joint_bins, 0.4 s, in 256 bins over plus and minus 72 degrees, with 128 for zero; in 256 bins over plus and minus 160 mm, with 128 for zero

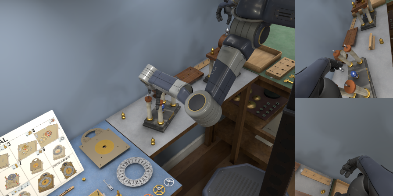R joints 90 85 -106 120 44 -59 65, 416 -363 1133, 0 0 -100, 93 -36 0, 42, tips 14 18 124, 24 75 125, 6 75 125, -10 40 66, -22 39 59. L joints 81 57 -102 91 88 -57 -58, 424 256 1010, 1 0 -100, -46 89 -1, 96, tips 15 16 121, 22 -111 122, 4 -113 124, -13 -113 120, -33 -78 112. Torso joints 795. Base. Camera -210 1108 1889, 49 -60 -63, -80 -59 -7

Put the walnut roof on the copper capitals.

128 128 128 128 128 128 128 112 128 128 128 128 128 128 128 128 128 128 128 128 128 128 128 125 127 127 137 119 132 148 255 128 128 128 128 128 128 128 128 128 128 128 128 134 143 127 128 128 128 128
